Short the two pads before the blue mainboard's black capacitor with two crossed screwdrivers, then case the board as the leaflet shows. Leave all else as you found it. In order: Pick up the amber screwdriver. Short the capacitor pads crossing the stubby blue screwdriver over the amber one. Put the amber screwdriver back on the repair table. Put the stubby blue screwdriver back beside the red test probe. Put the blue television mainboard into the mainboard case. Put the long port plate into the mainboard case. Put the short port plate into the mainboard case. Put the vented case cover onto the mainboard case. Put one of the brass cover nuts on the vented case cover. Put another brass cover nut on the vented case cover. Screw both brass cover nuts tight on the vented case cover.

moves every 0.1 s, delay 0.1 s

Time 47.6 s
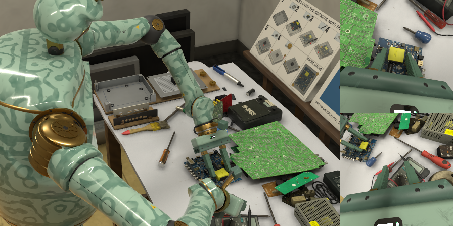C534 R545766532543567560581500441040e501701435 L540785585530574440411500455047e486689647

L500499500500500500460
L500500500500500499463
hold
hold
L499500500
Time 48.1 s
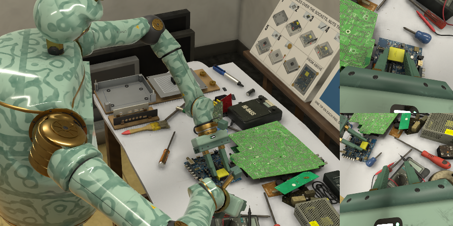C534 R545766532543567560581500441040e501701435 L540785585530574440411500455037e486689647

L499500500500500500500
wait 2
L498493499
L496486498
L492477497
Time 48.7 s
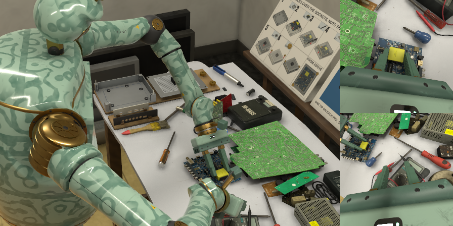C534 R545766532543567560581500441040e501701435 L540785585530574440411500455037e486689647

L488471495500499500500
L485470493500494500500
L484475492500489500500
L486484492499485500500
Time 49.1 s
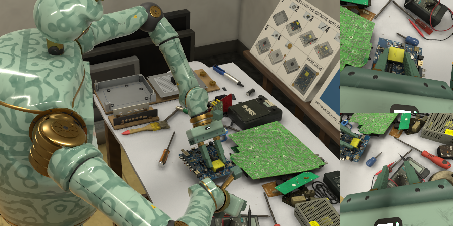C534 R545766532543567560581500441040e501701435 L536774583533574442413500451037e484678650

L488492494499483500500
L489496494500482500500e494508507
L489497494500482500500
L489498495500482500500
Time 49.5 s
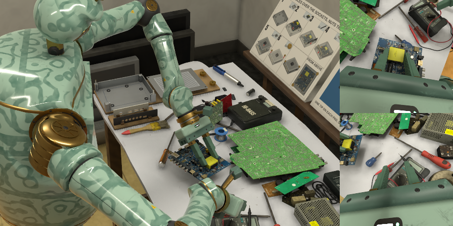C534 R545766532543567560581500441040e501701435 L530769580546574451427500431037e482677653

L489498495500482500500e495522503
L489498496500482500500e495524502
L489498496500482500500
L489498496500482500500
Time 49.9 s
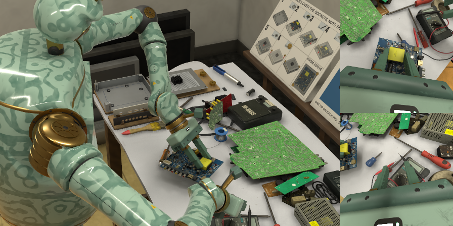C534 R545766532543567560581500441040e501701435 L526769578558574465448500414037e480686655

L489498495500482500500
L489497495500481500500
L489497495500481500500
L489498496500482500500
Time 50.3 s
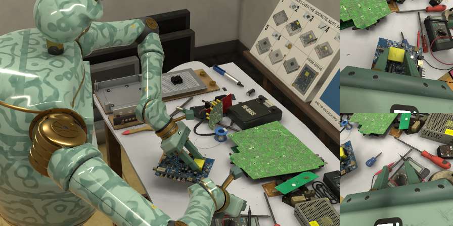C534 R545766532543567560581500441040e501701435 L521768576565574482473500404037e481694651

L488498496500482500500
L487498495501482500500
L488498495501483499500
L493499497500489499500
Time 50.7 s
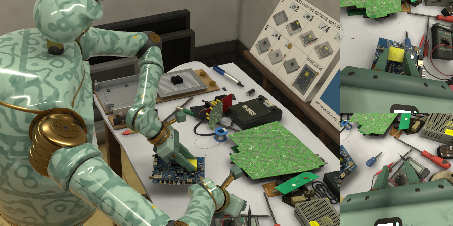C534 R545766532543567560581500441040e501701435 L516767575567574500500500400037e483704644

hold
hold
hold
hold
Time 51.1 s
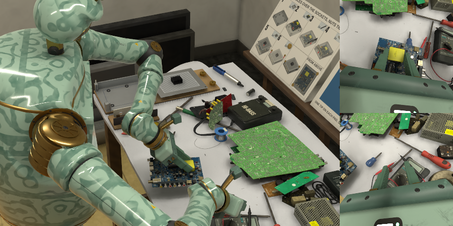C534 R545766532543567560581500441040e501701435 L514767574567574507510500400037e484708640

B500504502
B499512506
L499499501 B499521510
B498530514
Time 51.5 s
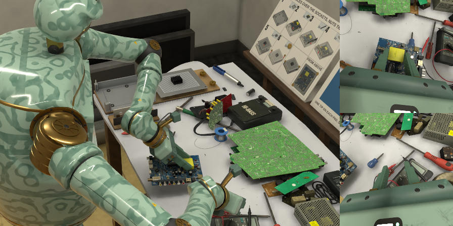C534 R545766536543567561582500442040e501701438 L514767578567574508511501401037e483708643

B497537517
B496544520
B496549523
B496554525
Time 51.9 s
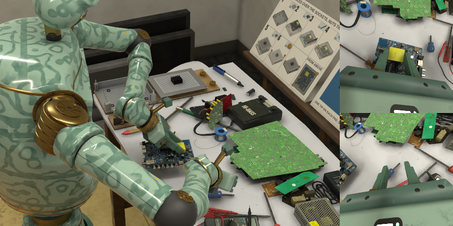C534 R541766560539567563585500447040e502701457 L507767600566574511516500401037e474708661

B495558527
B495560528
B495561528
B495560527
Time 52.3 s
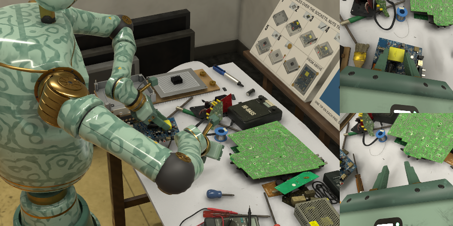C534 R532766594534567566589500454040e503701488 L496767631565574516524500403037e458708689

B495558527
B495555526
B496550523
B497544520
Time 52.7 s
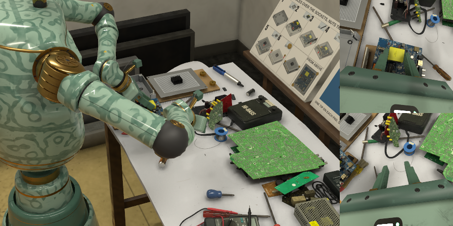C534 R521766626529567568592500461040e500701519 L482767661564574521532500405037e440708716

B497537517
B497530514
B498521510
B499512506
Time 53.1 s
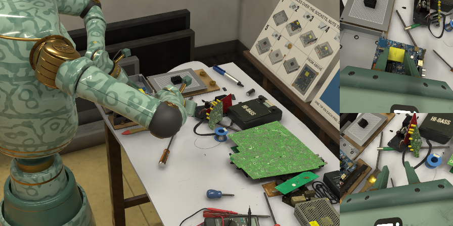C534 R513766646526567569594500465040e497701539 L472767678563574524536500407037e426708732

hold
hold
hold
hold
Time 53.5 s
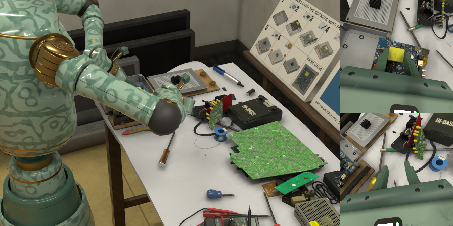C534 R513766648525567570594500466040e496701543 L471767680563574525537500407037e424708735

R487502506499508501497 L495500520
R476504510499516501500 L491500540
R471503513499519501500 L488500550
R471502513499519501496 L487500549
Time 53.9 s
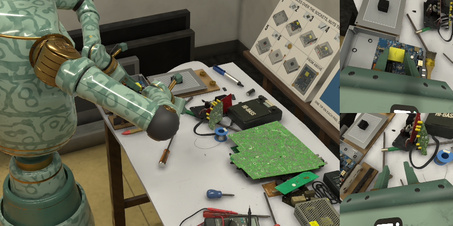C534 R506767651534568564588501452037e495707545 L469767691563574525537500407037e418704742

R471503512499520501500 L489503546501500500500e463479524
R471504512499520501500 L492506540e469483517
R470504512498520501500 L496513525e483495508
R469504511498520501496 L500519510e497506500
